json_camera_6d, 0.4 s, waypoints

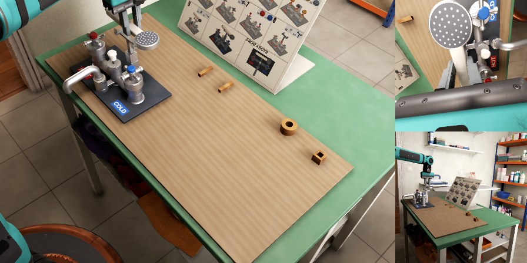R -167 -265 997, 0 63 77, -76 51 -42, 23. Camera 790, 1 -63 -78
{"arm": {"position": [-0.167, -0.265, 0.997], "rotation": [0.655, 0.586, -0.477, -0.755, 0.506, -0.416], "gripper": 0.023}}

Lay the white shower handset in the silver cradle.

{"arm": {"position": [-0.171, -0.261, 1.002], "rotation": [0.661, 0.584, -0.470, -0.750, 0.510, -0.421], "gripper": 0.013}}
